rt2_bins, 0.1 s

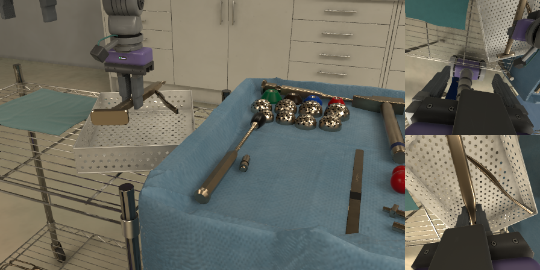R 581 -151 907, 0 0 -100, 6 -100 0, 18. L 468 -5 1112, 0 0 -100, 0 -100 0, 94. Camera -155 -626 1239, 83 34 -44, 38 -93 -1

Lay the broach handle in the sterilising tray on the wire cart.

0 128 128 124 127 128 128 255 128 128 128 128 128 128 0
